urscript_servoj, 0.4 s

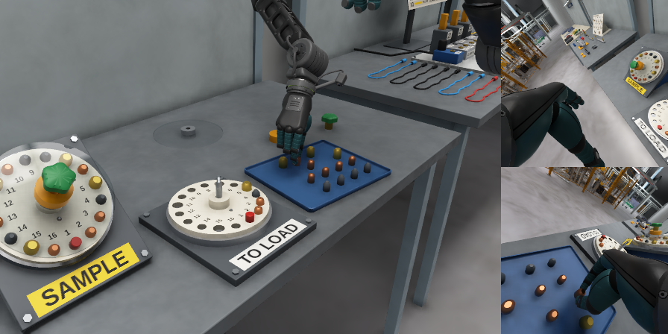R joints 0 54 -63 117 -13 -45 63, 292 -165 50, 0 0 -100, 93 37 0, 3, tips 15 33 124, 16 59 125, 6 44 69, -10 40 61. L joints 27 -7 -20 122 -11 -115 15, 499 94 436, 0 0 -100, -100 0 0, 96, tips 15 12 123, 21 -106 124, 4 -106 125, -13 -107 122. Torso joints 563. Base. Camera 1038 378 507, -65 -60 -47, -68 73 1
servoj([-0.0069, 0.9458, -1.0994, 2.0454, -0.2227, -0.7804, 1.1076]) # right
rq_move(246) # right
set_thumb([0.015, 0.033, 0.124]) # right
set_index([0.016, 0.059, 0.125]) # right
set_middle([0.006, 0.044, 0.069]) # right
set_ring([-0.010, 0.040, 0.061]) # right
servoj([0.4701, -0.1208, -0.3570, 2.1334, -0.1907, -2.0019, 0.2551]) # left
rq_move(0) # left
set_thumb([0.015, 0.012, 0.123]) # left
set_index([0.021, -0.106, 0.124]) # left
set_middle([0.004, -0.106, 0.125]) # left
set_ring([-0.013, -0.107, 0.122]) # left
set_torso([0.563])
set_base([0.000, 0.000, 0.0000])

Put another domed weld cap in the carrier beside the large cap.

servoj([0.1128, 0.8883, -1.0155, 2.0148, -0.0444, -0.9141, 1.0938]) # right
rq_move(255) # right
set_thumb([0.016, 0.044, 0.120]) # right
set_index([0.018, 0.049, 0.122]) # right
set_middle([0.007, 0.044, 0.066]) # right
set_ring([-0.010, 0.041, 0.057]) # right
